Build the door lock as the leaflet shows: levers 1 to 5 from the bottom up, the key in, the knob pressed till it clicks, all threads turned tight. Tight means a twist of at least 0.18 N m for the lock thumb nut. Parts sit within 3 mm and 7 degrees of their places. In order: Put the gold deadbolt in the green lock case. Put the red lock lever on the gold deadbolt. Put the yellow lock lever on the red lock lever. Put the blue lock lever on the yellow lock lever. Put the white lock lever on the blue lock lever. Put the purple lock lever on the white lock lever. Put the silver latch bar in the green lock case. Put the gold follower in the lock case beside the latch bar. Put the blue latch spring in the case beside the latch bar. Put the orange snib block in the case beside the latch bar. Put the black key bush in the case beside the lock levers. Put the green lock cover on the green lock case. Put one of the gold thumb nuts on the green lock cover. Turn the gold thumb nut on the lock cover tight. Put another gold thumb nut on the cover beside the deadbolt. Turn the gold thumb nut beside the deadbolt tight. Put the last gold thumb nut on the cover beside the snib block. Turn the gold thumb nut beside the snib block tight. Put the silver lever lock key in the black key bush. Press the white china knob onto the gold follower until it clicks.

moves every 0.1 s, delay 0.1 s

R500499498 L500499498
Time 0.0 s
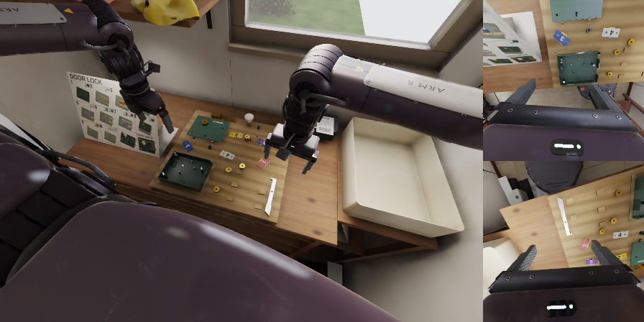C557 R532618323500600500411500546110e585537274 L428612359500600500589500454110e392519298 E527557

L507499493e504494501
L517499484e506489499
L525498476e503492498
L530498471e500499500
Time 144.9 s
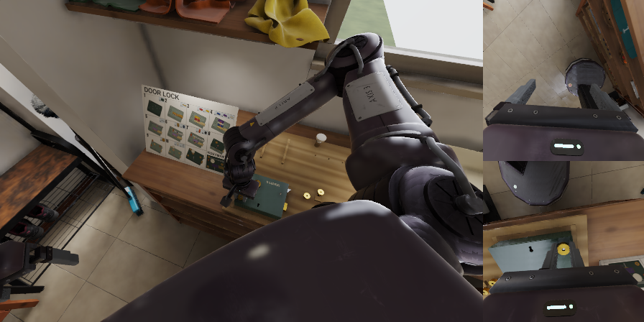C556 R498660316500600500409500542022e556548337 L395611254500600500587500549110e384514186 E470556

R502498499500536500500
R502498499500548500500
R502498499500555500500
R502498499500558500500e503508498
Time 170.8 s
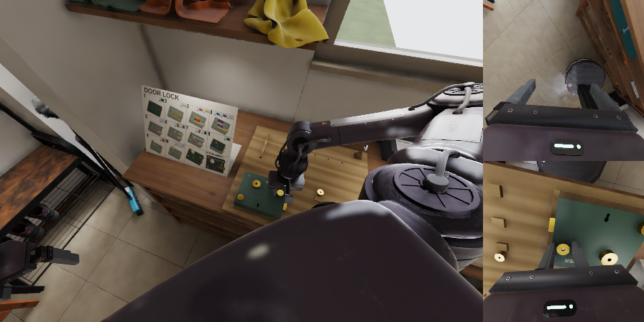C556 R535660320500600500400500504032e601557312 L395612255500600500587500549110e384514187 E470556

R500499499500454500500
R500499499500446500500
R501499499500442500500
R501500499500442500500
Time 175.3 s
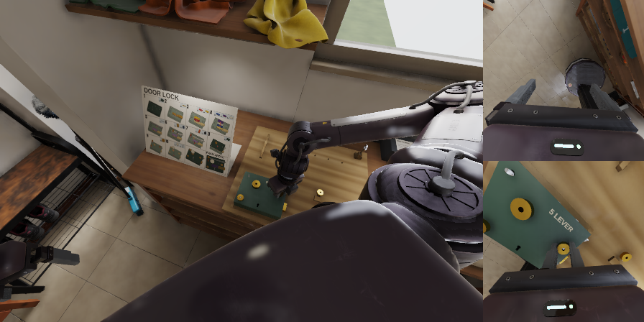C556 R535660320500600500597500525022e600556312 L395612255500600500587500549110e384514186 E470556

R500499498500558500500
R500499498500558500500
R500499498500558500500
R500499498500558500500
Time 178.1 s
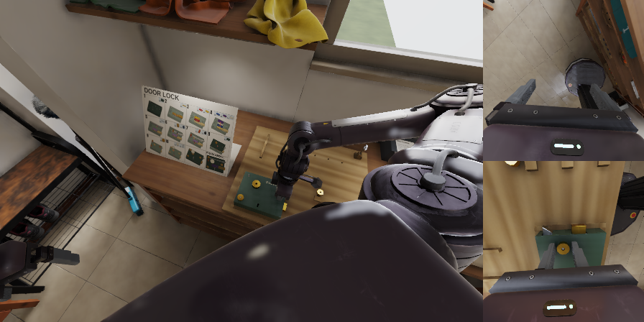C556 R535660320500600500490500401032e601557311 L395612255500600500587500549110e384514187 E470556

R500500499500442500500
R500499500500442500500
R501499498500442500500
R501499499501443500500
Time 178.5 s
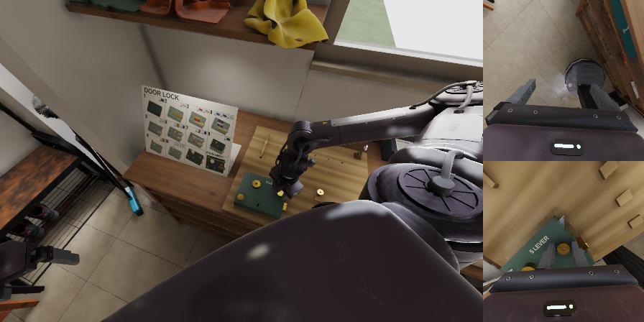C556 R535660320500600499571500429032e601556312 L395612255500600500587500549110e384514187 E470556

R500500499501443500500
R500500499500442500500
R500499500500442500500
R501499499500442500500
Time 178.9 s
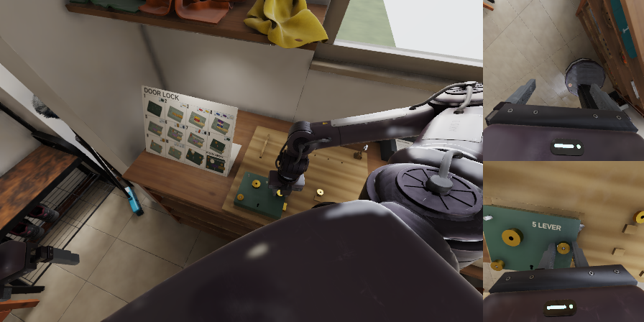C556 R535660320500600500599500510032e601557312 L395612255500600500587500549110e384514187 E470556

R501500499500442500500
R500500499500442500500e498498503
R500499499500442500500
R500499500500443500500
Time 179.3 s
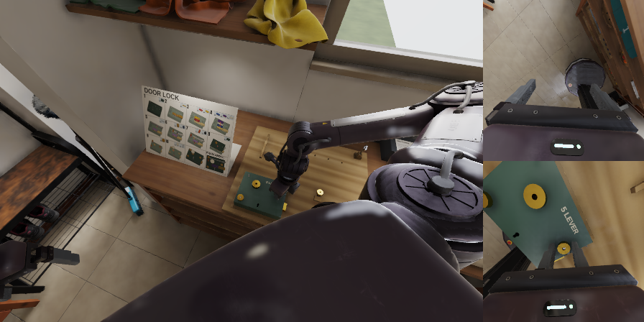C556 R535660320500600500555500584032e600557312 L395612255500600500587500549110e383514187 E470556

R501500499500443500500
R501500499500442500500
R500499499500443500480
R500499499500450500500
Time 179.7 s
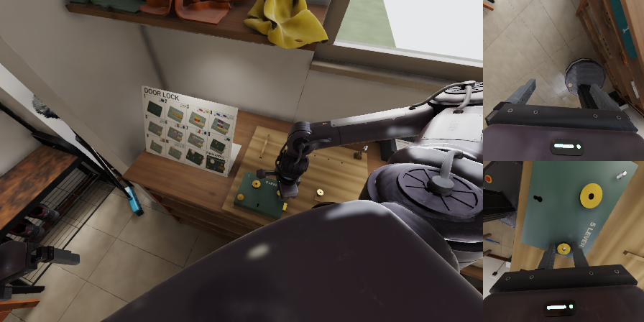C556 R535660320500600500471500596032e600557312 L395612255500600500587500549110e384514187 E470556

R500499499500459500500
R500500499500476500500
R501500499500492500500
hold
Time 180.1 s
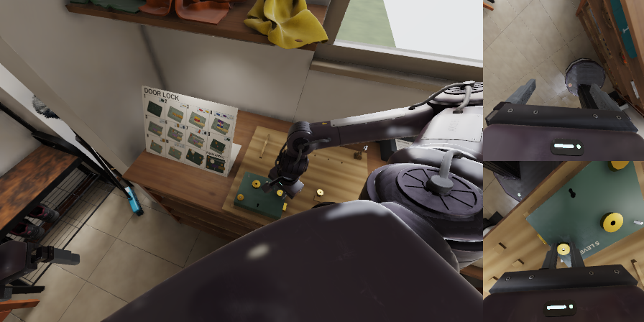C556 R535660320500600500436500577023e600557312 L395612255500600500587500549110e384514187 E470556

hold
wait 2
R501500499500517500500e498498503
R501500499500536500500
R501500499500548500500
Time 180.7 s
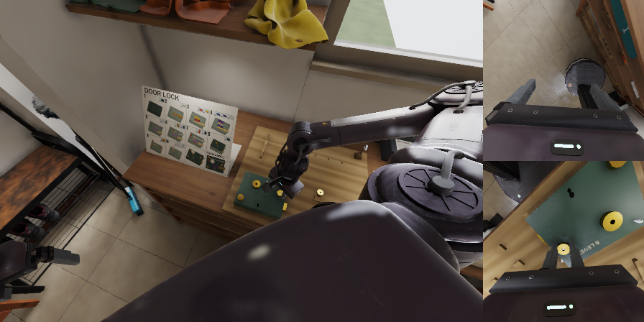C556 R535660320500600500451500587022e600556312 L395612255500600500587500549110e384514187 E470556

R501500499500555500500
R501500498500557500500
R501500498500557500500
R501500498500558500500
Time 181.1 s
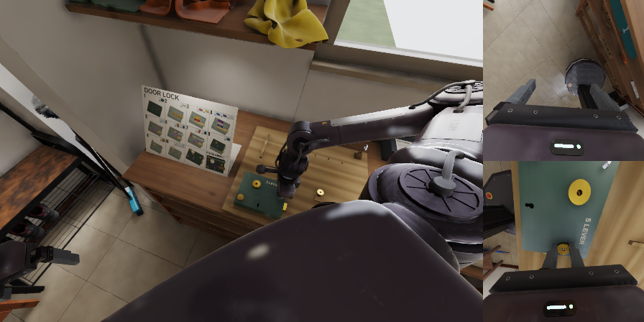C556 R535660320500600500531500595022e600557312 L395612255500600500587500549110e384514186 E470556

R501500498500558500500
R501500498500558500500e497498503
R501500497500558500500
R500500497500558500500
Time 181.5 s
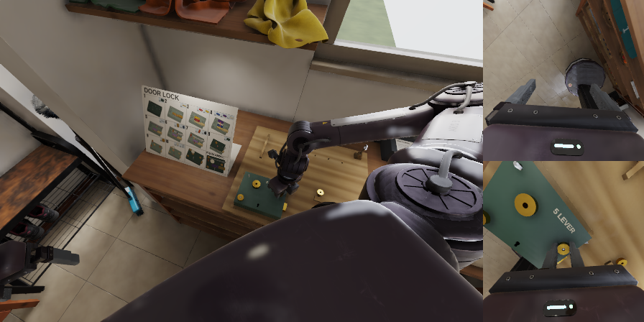C556 R535660320500600500594500535022e600556312 L395612255500600500587500549110e384514186 E470556

R500500497500558500500
R500500497500557500500
R500500497500557500500
R500500497500558500500
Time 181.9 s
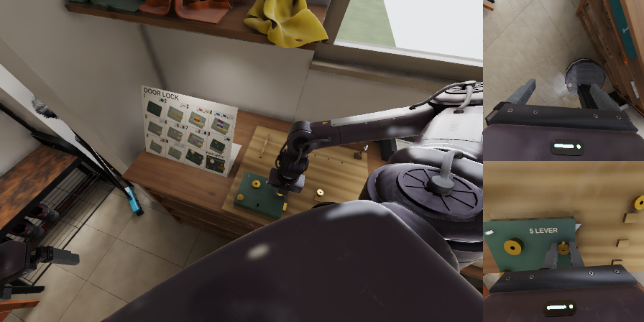C556 R535660320500600500587500450022e600557311 L395612255500600500587500549110e384514186 E470556

R499500497500558500500
R499500498500558500500
R499500498500558500500
R499500498500558500500e498499503
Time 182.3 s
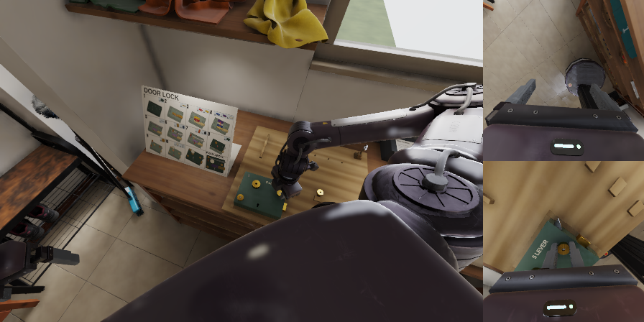C556 R535660320500600500516500401022e601557311 L395612255500600500587500549110e383514186 E470556

R499500498500558500500
R499500498501558500500
R499500499501558500500
R499500499500557500500
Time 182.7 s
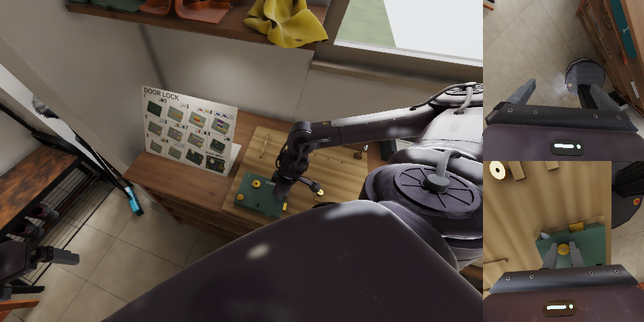C556 R535660320500600500433500425022e601557311 L395612255500600500587500549110e383514187 E470556

R499500499500556500500
R499500499500551500500
R500500499500541500510
R500500499500524500500
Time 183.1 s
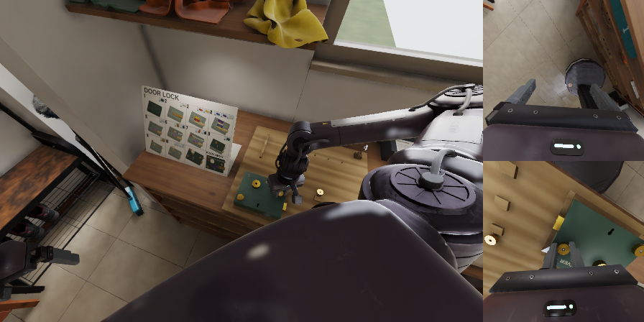C556 R535660320500600500400500496022e601558311 L395612255500600500587500549110e383514187 E470556

hold
hold
R500499499501497500500
R500499499501484500500
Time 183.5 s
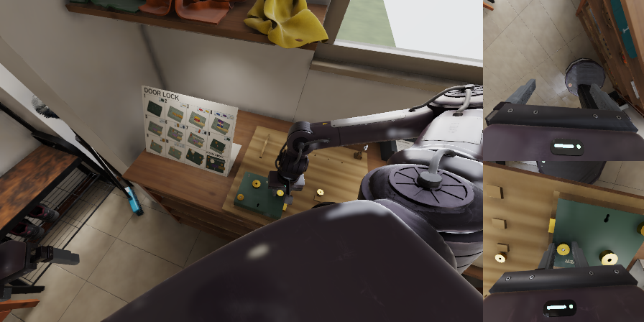C556 R535661320500600500400500509032e601558311 L395612255500600500587500549110e384514187 E470556

R501499499500468500500e499497502
R501499500500455500500
R500500500500448500500
R500500499500446500500
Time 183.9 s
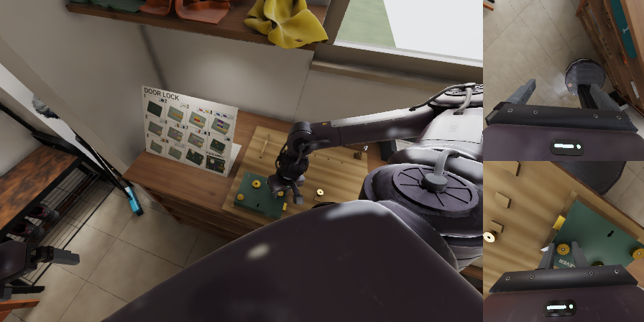C556 R535661320500600500410500456032e601557312 L395612255500600500587500549110e384514187 E470556

R500499499500445500500
R501499499500445500500
R501500499500444500500
R500500499500444500500
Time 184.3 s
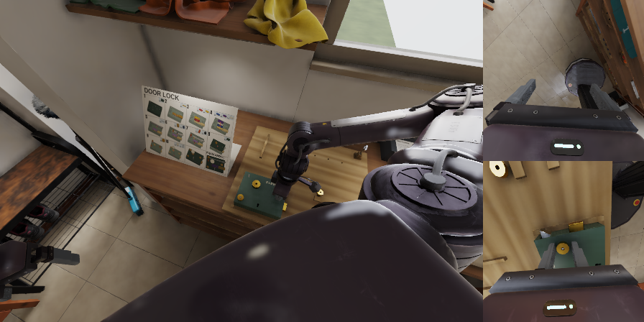C556 R535661320500600500473500404032e601558311 L395612255500600500587500549110e384514187 E470556

R500499499500445500500e498498503
R501499499500445500500
R500499500500444500500
R501500499500445500500
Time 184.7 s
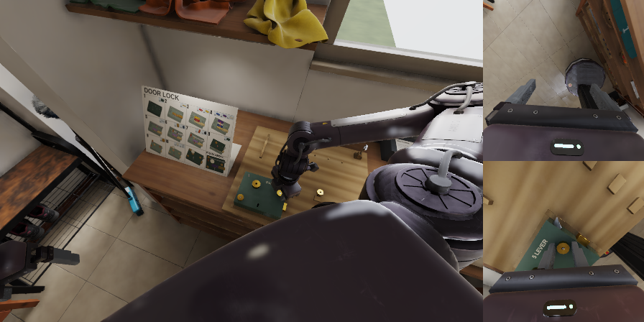C556 R535660320500600500554500416032e600557312 L395612255500600500587500549110e384514187 E470556

R500500499501446500500
R500500499501452500500
R500499499500461500480
R501499499500477500500
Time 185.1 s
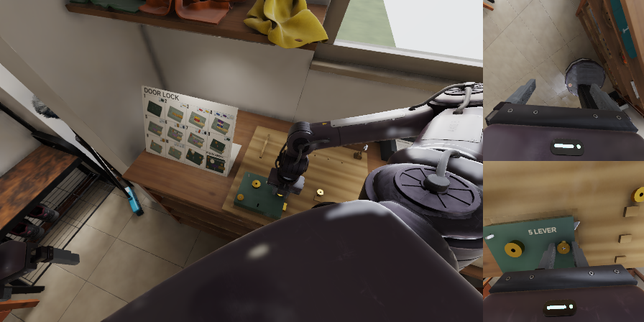C556 R535661320500600500597500477032e600557312 L395612255500600500587500549110e384514187 E470556

hold
hold
R500500499500500500500
hold
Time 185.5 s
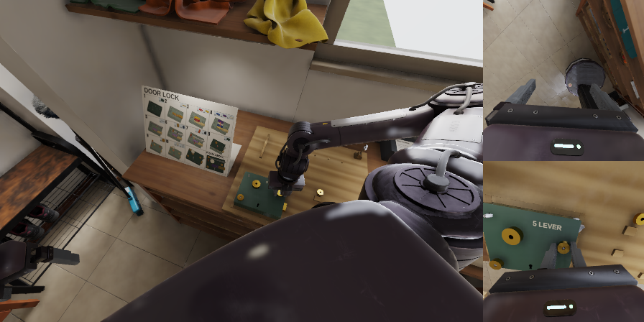C556 R535660320500600500600500490023e601557312 L395612255500600500587500549110e384514187 E470556

R500500499500503500500
R500500499500517500500
R500500499500533500500e498498503
R500500499500545500500
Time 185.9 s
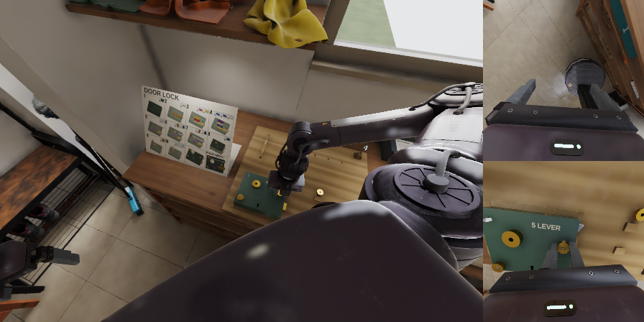C556 R535660320500600500596500473022e600557312 L395612255500600500587500549110e384514187 E470556

R500500499500552500500
R501500499500555500500
R501500499500556500500
R501500499500557500500
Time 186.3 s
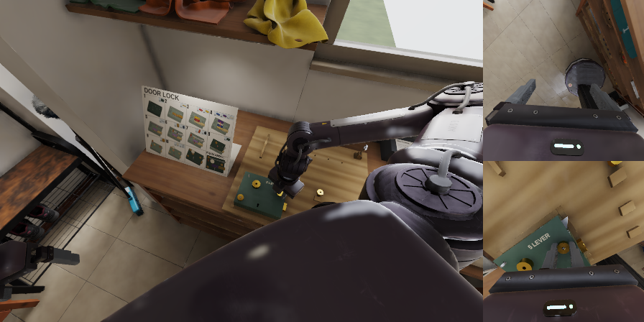C556 R535661320500600500548500412022e600557312 L395612255500600500587500549110e384514187 E470556

R501500499500557500500
R501500498500556500500
R501500498500555500500
R501500498500549500500e500498502
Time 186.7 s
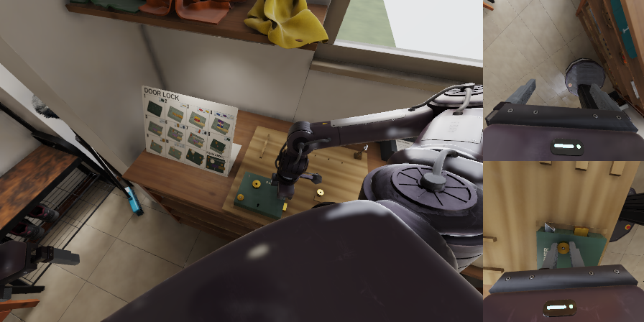C556 R535661320500600500465500406022e601558311 L395612255500600500587500549110e384514186 E470556

R501500498500540500500
R501500498500523500500
R501500497500509500500
hold
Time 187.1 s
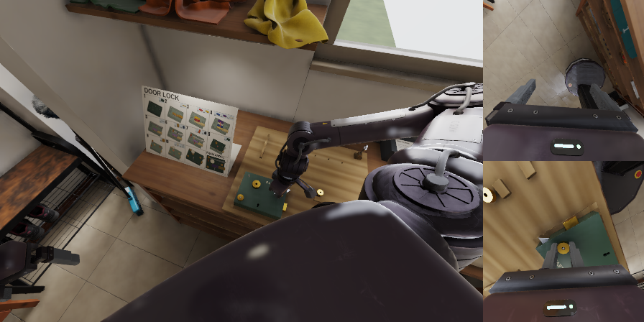C556 R535661320500600500426500433022e601557311 L395612255500600500587500549110e384514186 E470556

hold
R501500497500501500510
R501500497500500500509
hold
hold
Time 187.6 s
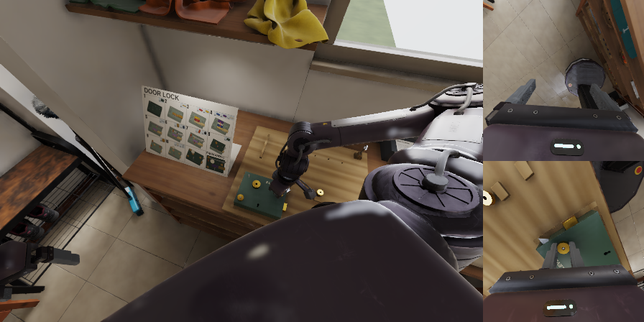C556 R535661320500600501425500433022e601557311 L395612255500600500587500549110e384514186 E470556

hold
hold
R500498500
R499491501
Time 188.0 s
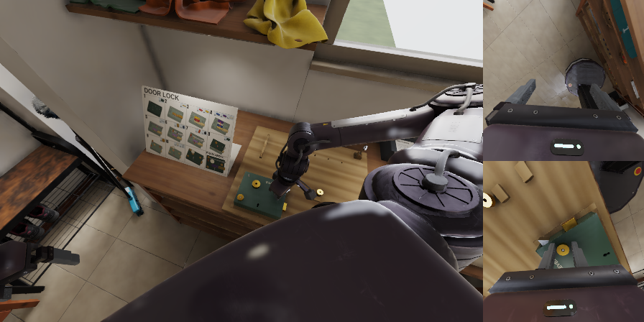C556 R535661320500600500425500434031e601557312 L395612255500600500587500549110e384514187 E470556

R502485500500498500505
R513484500500490500500
R525486502500479500500
R532491503500471500500
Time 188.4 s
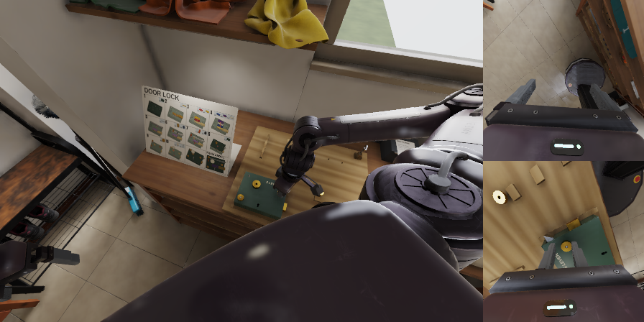C556 R541654320500600500437500422031e606554305 L395612255500600500587500549110e384514187 E470556

R535497504500467500500
R533500504500464500500
R531500504500464500500
R530500503500464500500e511493476
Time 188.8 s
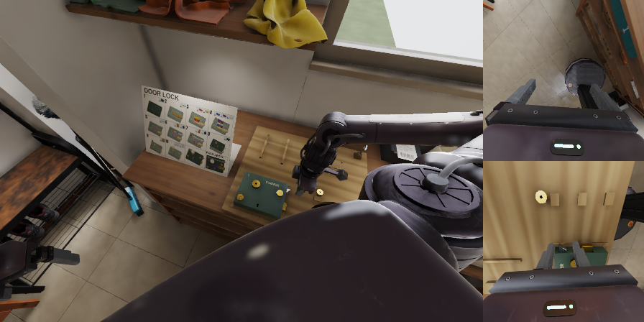C556 R555654322500600500485500401036e613549292 L395612255500600500587500549110e383514187 E470556

R530501503500464500500e509496478
R531503503501464500500
R531505502501464500500
R531510503500464499500
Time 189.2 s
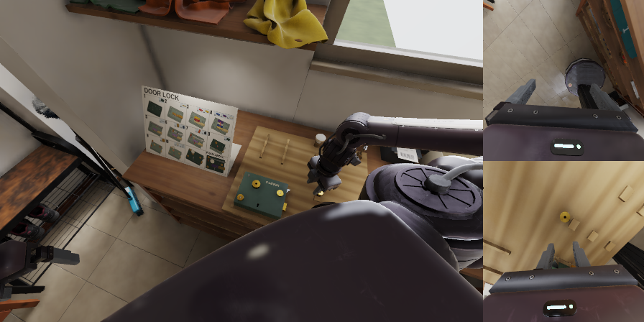C556 R569655324500600500539500408036e616545283 L395612255500600500587500549110e383514187 E470556

R529514503500466499500
R520517502500474500500
R510516501500483500500
R504509499500492500500
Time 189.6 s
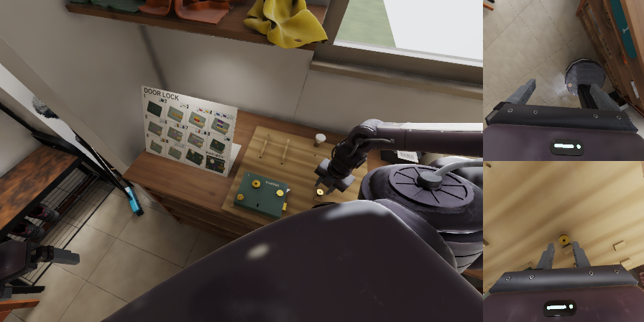C556 R578662325500600499572499430036e616544283 L395612255500600500587500549110e383514187 E470556

R501502499501498500500
hold
R499499498
R499500498
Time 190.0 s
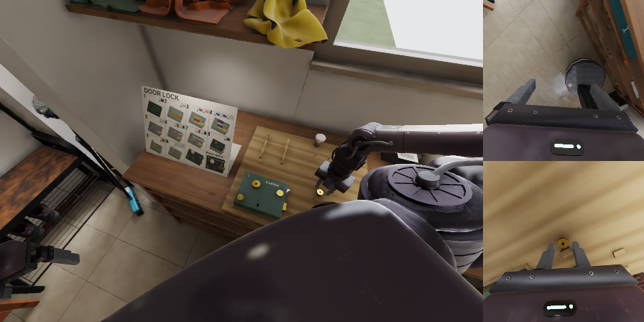C556 R578663325500600500573500432036e616544283 L395612255500600500587500549110e383514187 E470556

R499506499
R499512499
R499513499
R499511500
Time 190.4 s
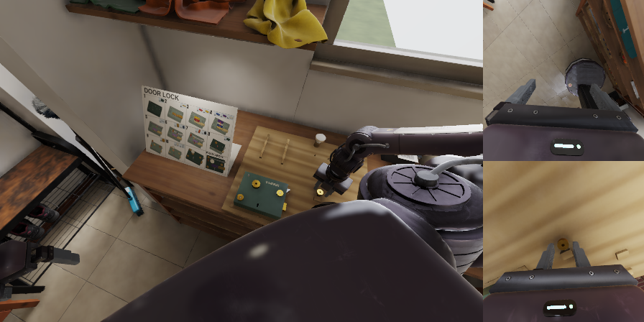C556 R578667324500600500573500432036e615545286 L395612255500600500587500549110e383514187 E470556

R500507499
R501504498500500500476
R500502498
hold
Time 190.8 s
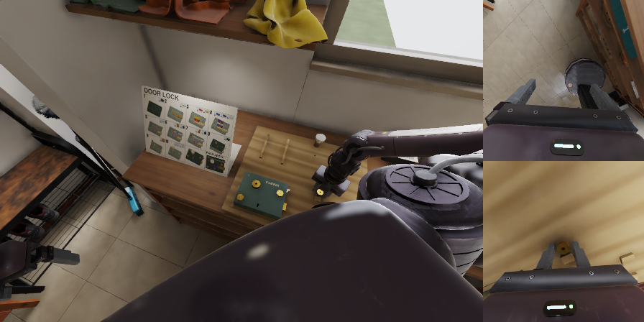C556 R578670324500600500573500431036e614546288 L395612255500600500587500549110e383514187 E470556

R500499500
hold
hold
R500498499
R500492499500499500500
